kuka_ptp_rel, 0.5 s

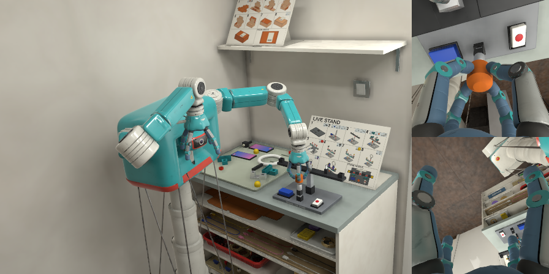R joints 92 66 -44 127 124 -108 1, 285 -209 453, 0 0 -100, 0 100 0, 126, tips 0 -73 123, 72 0 123, 0 72 123, -72 0 123. L joints 70 64 -84 103 -96 70 72, 444 297 138, 0 0 -100, 95 30 0, 27, tips 0 19 123, 20 0 122, 0 -21 123, -20 0 123. Torso joints 565. Base. Camera 1040 -1264 961, -53 78 -34, 84 53 -11

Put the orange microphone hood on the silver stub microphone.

L: PTP_REL {A1 -1.87, A2 -0.58, A3 -0.28, A4 -0.70, A5 -1.54, A6 -2.31, A7 -0.12}
L: GRIP(12.0)
